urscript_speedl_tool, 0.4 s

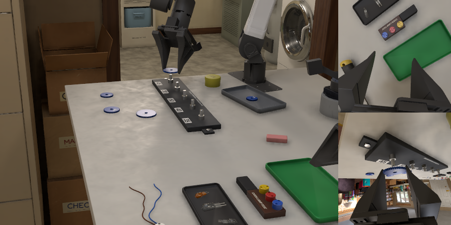R 11 416 1382, -27 77 -58, 91 0 -42, 44. L 248 365 742, -45 89 5, 47 19 86, 75. Camera 467, 0 37 93, 100 -1 0

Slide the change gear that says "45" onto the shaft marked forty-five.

speedl(in_tool([0.006, 0.000, 0.006, 0.00, 0.00, 0.00]), a=5) # right
rq_move(141) # right
speedl(in_tool([0.000, 0.000, 0.000, 0.00, 0.00, 0.00]), a=5) # left
rq_move(0) # left
